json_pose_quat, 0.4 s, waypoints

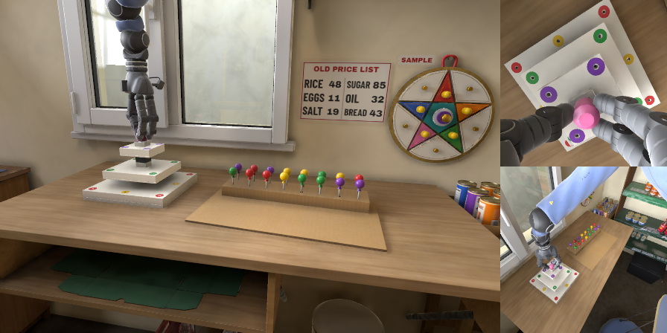R 775 3 1035, 0 0 -100, -59 -81 0, 18, tips 0 -21 176, 15 20 178, -15 20 178. Base. Camera -104 -498 1196, 95 17 -26, 19 -98 2
{"arm": {"position": [0.775, 0.003, 1.035], "rotation": [0.000, -0.951, 0.310, 0.003], "gripper": 0.018, "thumb": [0.000, -0.021, 0.176], "index": [0.015, 0.020, 0.178], "middle": [-0.015, 0.020, 0.178]}, "base": [0.000, 0.000, 0.000]}

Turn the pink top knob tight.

{"arm": {"position": [0.777, 0.000, 1.034], "rotation": [-0.001, -0.742, 0.670, 0.003], "gripper": 0.003, "thumb": [0.000, -0.002, 0.169], "index": [0.015, 0.006, 0.173], "middle": [-0.015, 0.006, 0.173]}}
